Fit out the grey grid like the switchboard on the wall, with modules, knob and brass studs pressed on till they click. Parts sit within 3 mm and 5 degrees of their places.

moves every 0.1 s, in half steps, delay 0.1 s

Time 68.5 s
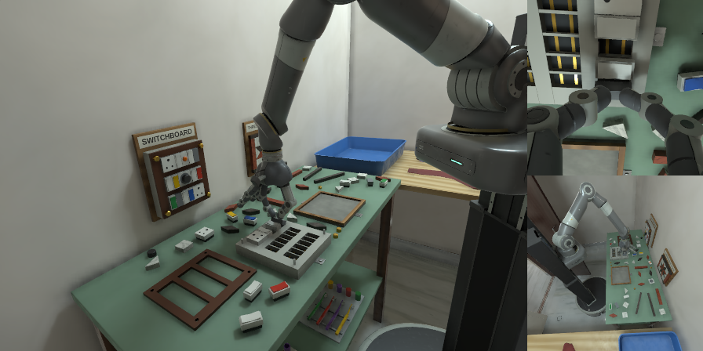C519 R504597443500600499421500561008t500483673i530624657m500515676r470623659e539455389

R502544499t500488506m500510504
Rt500496503i500499501m500500501r500501499
Rt500503500i500494505m500490497r500498502
Rt500510497i500493506m500480492r500494505
Rt500514496i500492506m500475489r500491507
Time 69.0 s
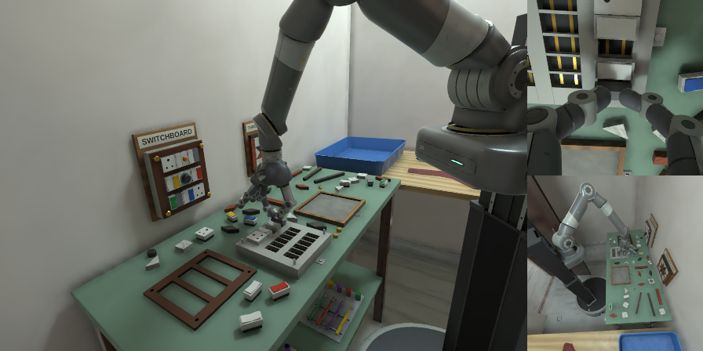C519 R505598443501600499421502561000t500486670i530620661m500508673r470620661e539455389

R496540502i500492506r500491507
Rt500507500i500492506m500488495r500493505
R494540505t500504502i500492505m500493498r500497502
R494542505t500501503i500492505m500496499
R494544505t500500503i500492505m500498500r500501499
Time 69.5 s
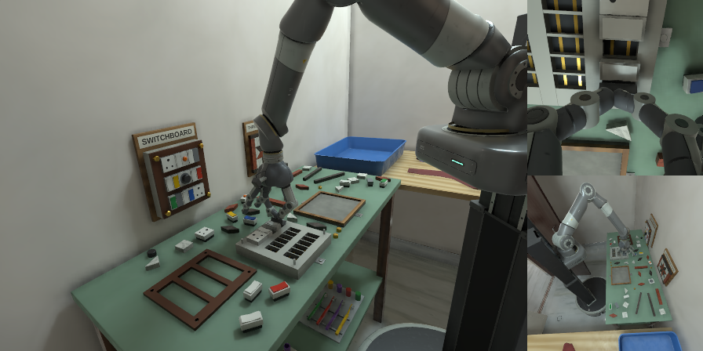C519 R505598443501600498421502561000t500488669i530608669m500505672r470606671e539455389

Rt500499504i500492505m500500501
Rt500498504i500492505m500501501
Rt500499504
Rm500500501r500504497
Rt500501503i500499500m500496500
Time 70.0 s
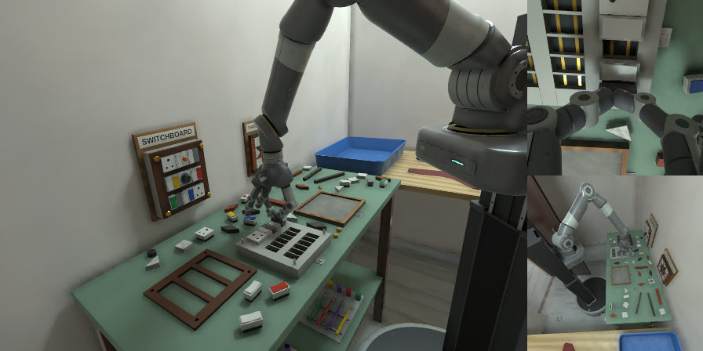C519 R505598443501600498421502561000t500487669i530599675m500506672r470603673e538455389

R494538505t500502503m500495499
R494530505
R495512504i500498501m500496499
R495494504t500501503i500497501m500498500e505494488
R497478504t500491505i500526482m500513504r500523483
R500464500m500512504r500525481
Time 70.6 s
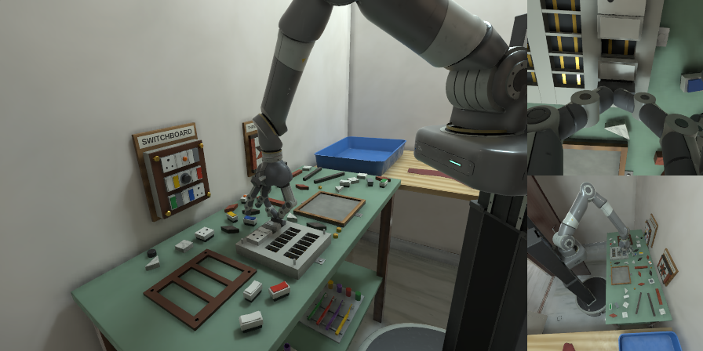C519 R505597443501600499421501561000t500487672i530597676m500507674r470602674e540454387

R499470498t500493503i500524483r500521483
Ri500509493r500508493
Ri500503497
hold
R503500501
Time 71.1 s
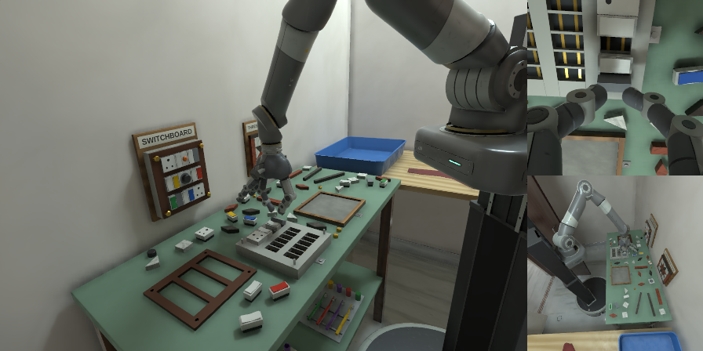C519 R504592443500600500421500561016t500479676i530624657m500518678r470625657e542451387

Ri500501500
R500500500
R499496498
R500492500
hold
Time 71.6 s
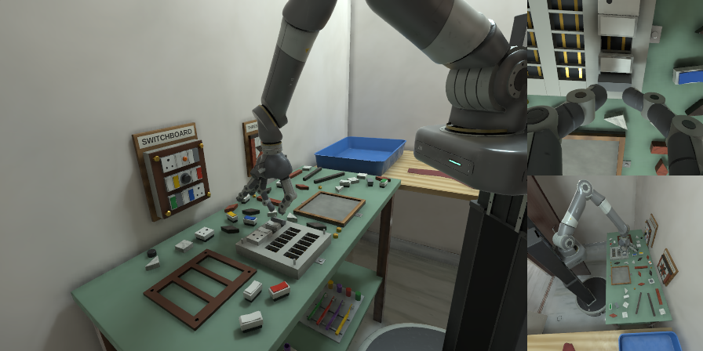C519 R505591443500600500421500561016t500479676i530625657m500518678r470625657e542450386

hold
hold
hold
R500494500t500498500m500502500
R501488502498500501500t500490500m500511500
R507486505493500508500t500482500m500518500
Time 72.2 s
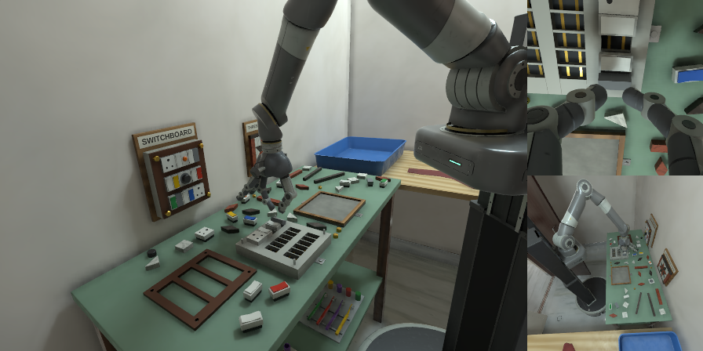C519 R504590443500600500421500561018t500478676i530625657m500519678r470625657e543449387

R512490512485500514500
R516494519476500523500e512474579
R520500523469502528500e507486588
R523504524468502529500e506494604
R520504523469500528500e508502612
